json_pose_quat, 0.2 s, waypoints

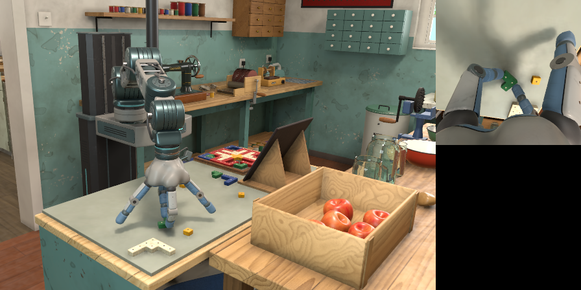R 613 -393 38, 0 0 -100, 85 -53 0, 31, tips 0 -26 157, 115 0 146, 0 24 157, -115 0 146. Base. Camera 1306 -1052 507, -61 74 -28, 77 64 3
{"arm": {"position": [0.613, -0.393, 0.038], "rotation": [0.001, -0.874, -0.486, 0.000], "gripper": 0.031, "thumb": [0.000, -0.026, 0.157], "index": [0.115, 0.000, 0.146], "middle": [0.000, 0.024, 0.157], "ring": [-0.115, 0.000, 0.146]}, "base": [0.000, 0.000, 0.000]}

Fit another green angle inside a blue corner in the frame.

{"arm": {"position": [0.613, -0.393, 0.058], "gripper": 0.017, "thumb": [0.000, -0.022, 0.155], "index": [0.109, 0.000, 0.150], "middle": [0.000, 0.017, 0.154], "ring": [-0.109, 0.000, 0.150]}}
